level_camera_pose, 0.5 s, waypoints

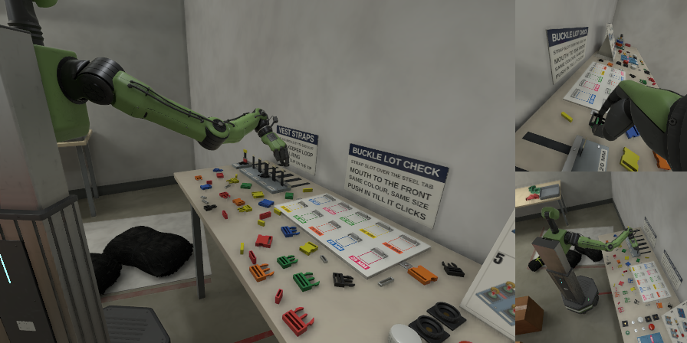R 116 303 1028, 31 94 10, 41 -4 -91, 11, tips 16 29 124, 15 66 125, 6 45 62, -10 43 56. Base. Camera 439, 0 32 95, 100 -1 0
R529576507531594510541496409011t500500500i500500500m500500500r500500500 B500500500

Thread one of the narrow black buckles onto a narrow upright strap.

R529575506532594510540496409000t501508498i501492498 B510500510
